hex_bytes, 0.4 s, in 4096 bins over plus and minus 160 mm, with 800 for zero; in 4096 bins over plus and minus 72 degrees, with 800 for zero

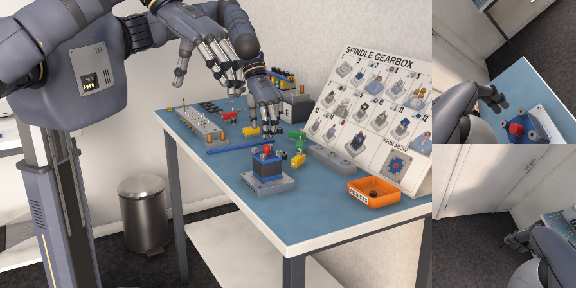R -25 192 729, 0 100 0, 87 0 -49, 96, tips 15 -12 123, 21 106 124, 4 106 125, -13 107 122, -28 104 102. L 95 417 1097, 0 100 0, -38 0 92, 60, tips 15 -9 124, 24 -84 125, 7 -85 125, -10 -41 66, -21 -39 59. Base. Camera 575, -2 38 92, 100 5 0

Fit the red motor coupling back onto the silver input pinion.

8008008008008008000008008008008008008008008008008008008008008008008DB93F56E800800800601800800800800800800800800800800800800800800800800800800
